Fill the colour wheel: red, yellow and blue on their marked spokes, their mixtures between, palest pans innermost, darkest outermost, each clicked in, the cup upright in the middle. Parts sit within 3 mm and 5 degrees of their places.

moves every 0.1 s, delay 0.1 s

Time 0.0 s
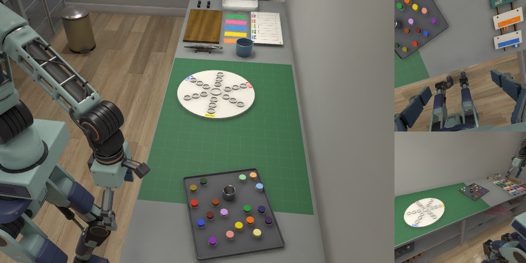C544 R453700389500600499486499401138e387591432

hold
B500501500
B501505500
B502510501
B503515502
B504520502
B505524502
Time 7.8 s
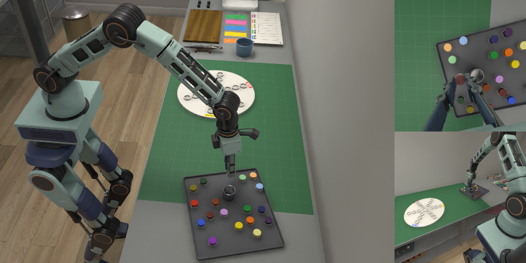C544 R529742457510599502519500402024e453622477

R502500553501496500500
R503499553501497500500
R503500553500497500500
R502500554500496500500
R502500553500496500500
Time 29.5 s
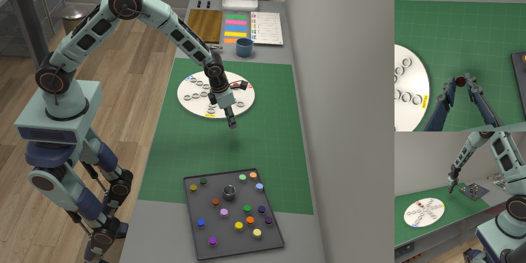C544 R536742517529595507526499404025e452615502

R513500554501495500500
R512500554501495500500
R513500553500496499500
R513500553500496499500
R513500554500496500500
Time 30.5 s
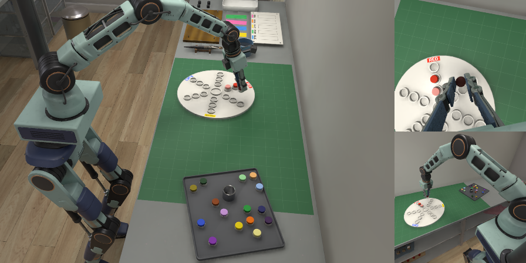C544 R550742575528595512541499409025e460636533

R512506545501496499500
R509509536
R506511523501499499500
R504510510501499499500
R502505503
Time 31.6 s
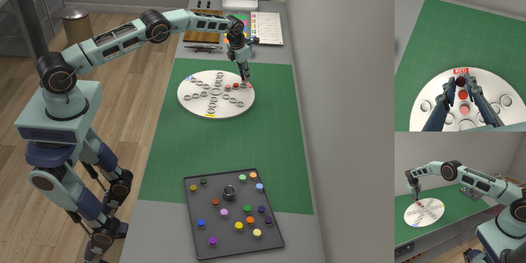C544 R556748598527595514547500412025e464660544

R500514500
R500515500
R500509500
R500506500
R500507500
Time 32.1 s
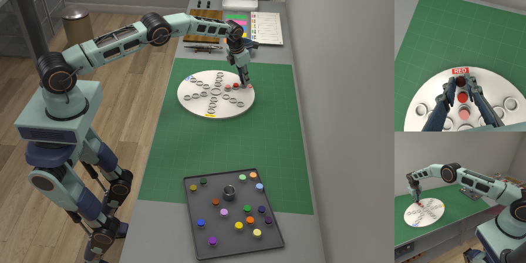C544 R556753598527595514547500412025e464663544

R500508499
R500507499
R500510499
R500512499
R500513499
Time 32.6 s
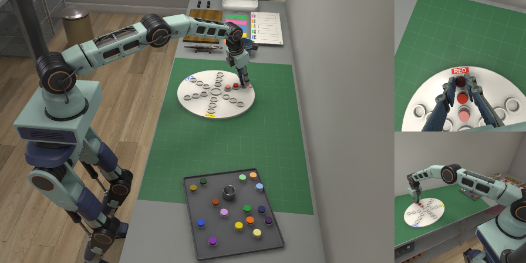C544 R556755598528595514547499412025e464664545

hold
hold
R500507499
R500501499499500501511
R500500499
hold
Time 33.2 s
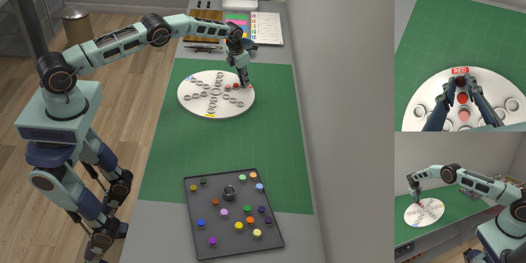C544 R556755598527595514547499412028e464663545

hold
R500498500
R500490500
R500482496
R499479482500503500500
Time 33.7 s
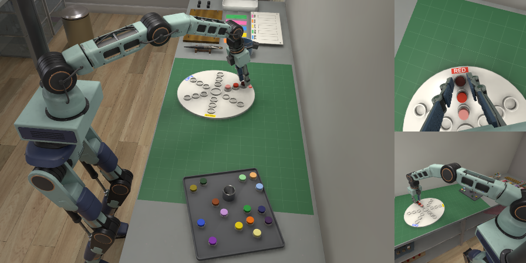C544 R556752598527595514547499412036e464663545

R499482466500505501500
R499488453500507501500
R498495446500508501500
R498499444500508501500
R498500444500508501500
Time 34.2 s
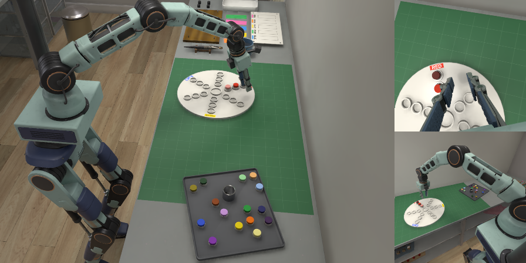C544 R555745575528595511536500407036e463644535

R498500444499508501500
R499500443499508501500
R499500445500508500500
R498500443500508501500
R498500443499508501500
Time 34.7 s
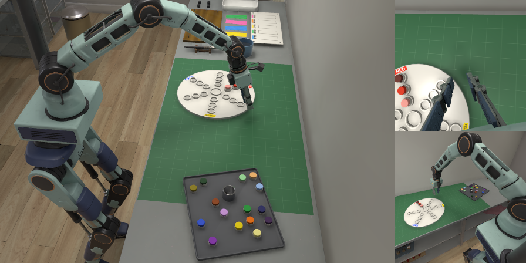C544 R554745544529596507522500402036e462632521

R499500443499509501500
R498501445500508501500
R499500443500508501500
R499500444500508501500
R499500444499508500500
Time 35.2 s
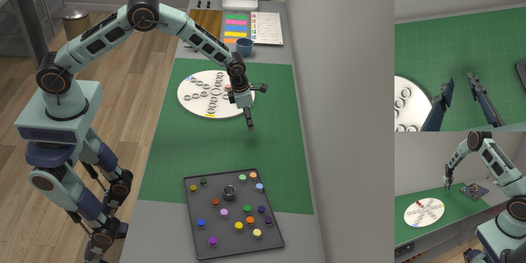C544 R553745513528596502506500400036e462628507

R498500445499509500500
R498500444500509501500
R499500444500508501500
R499500444500508500500
R498500444500508500500
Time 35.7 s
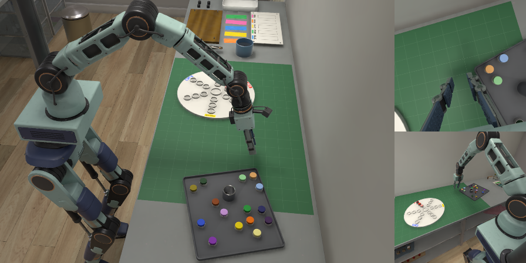C544 R551745482527596497490500400036e461627493

R498500444499508501500
R499501444499508501500
R499500444500508500500
R498500443500508500500
R498500443500509500500
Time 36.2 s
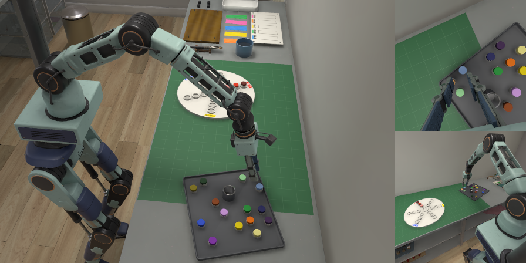C544 R550745451526596493475500403036e461631480

R499500445500508500500
R499500445500508500500
R499501443500508500500
R499502445500508500500
R498505451499507500500
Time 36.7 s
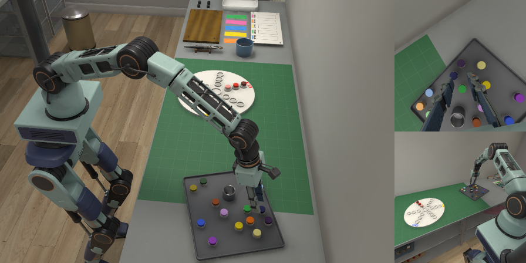C544 R549746420523597490461500408036e462641466

R499507461499506500500
R500509475500504500500
R500510488500502500500
R500506496
hold
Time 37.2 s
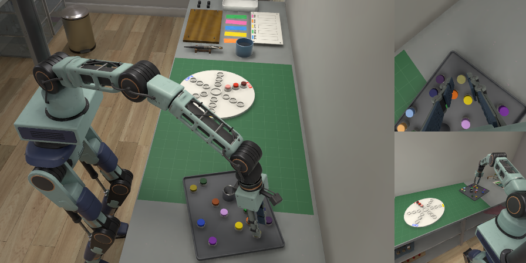C544 R548749405522597489453500412036e462654457

R500500500
hold
R500502500
R500509501
R500517501
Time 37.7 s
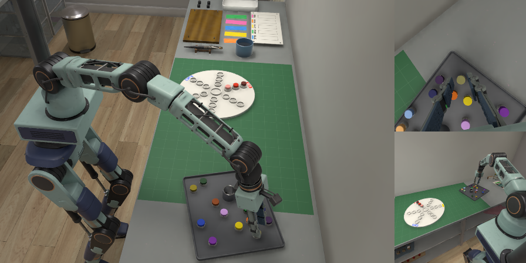C544 R548750404522597488453500412036e462654457

R501518501
R501513501500500500482
R500507500
R500503500
hold
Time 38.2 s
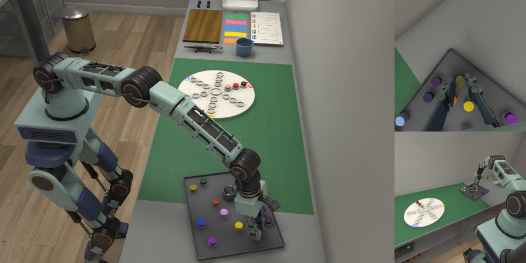C544 R549757405522597488453500412025e463659457

hold
R500491500
R500481501500500500490
R499471508500499500500
R496469519500497500500
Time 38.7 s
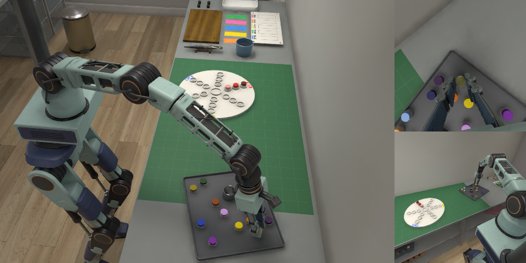C544 R548752405522597488453500412024e463656457

R494474535500494500500
R492485548500492500500
R491495552500491501500
R490499554500491501500
R490500554500491501500
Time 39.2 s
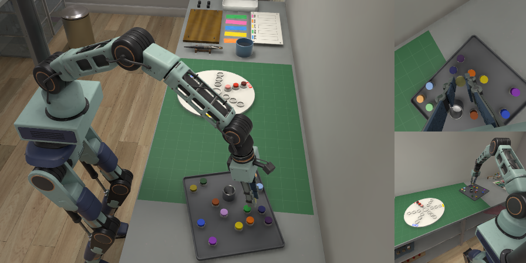C544 R545743428524597491466500406024e459635467

R491500554501491501500
R491500555501491501500e495481525
R490500554500491500500
R490500554500491500500
R490500554501491501500
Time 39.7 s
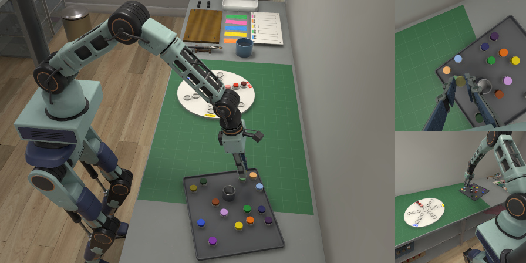C544 R540743457526597495482499402024e456623480

R491500555501491501500
R491500554500491500500
R490500555500491500500
R490500554500491500500
R491500553500491501500
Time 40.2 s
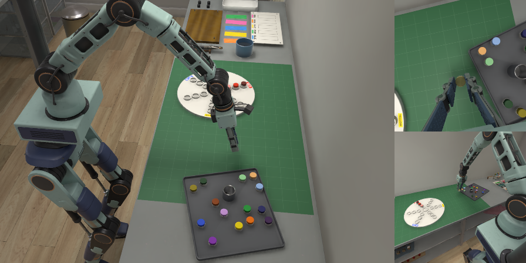C544 R535743487526597499499499400024e453616493

R491500554501490501500
R491500554501490500500
R490500554500491500500
R490499554500491500500
R490500554500491500500
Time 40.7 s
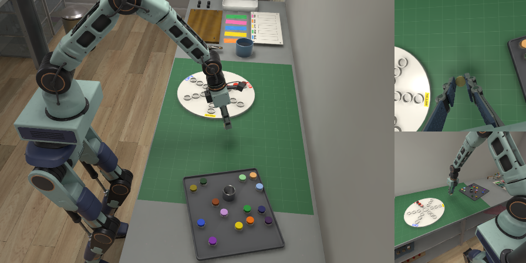C544 R530743517525597504517499401024e450614505

R490500554501491500500
R491500553501491500500
R491500553501491500500
R490500553500491500500
R490501554500491500500
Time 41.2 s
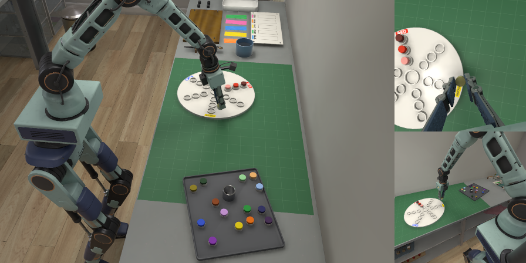C544 R525743547524597509533500406024e449614518

R491503553500491500500
R492506546501492500500
R494509536501494500500
R496511522501496500500
R499510511
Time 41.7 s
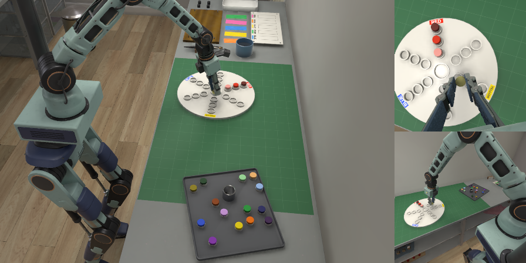C544 R521746571523597512546500411024e449619530

R499507503
R500502500500500500500
hold
hold
R499507499
R499514499
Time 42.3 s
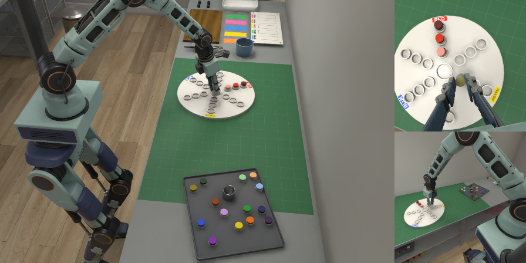C544 R521748573522597512547500412024e450621532

R500513500
R500508500
R500506500
R500507500
R500506500
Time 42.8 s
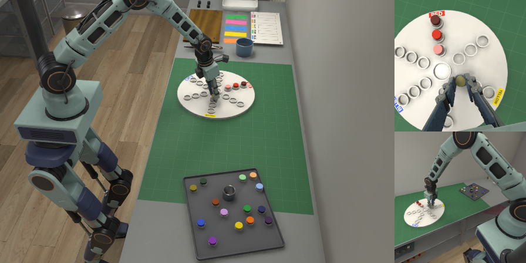C544 R521754572522597512547500412024e452624533

R500506499
R499507499
R499509499
R499510499
hold
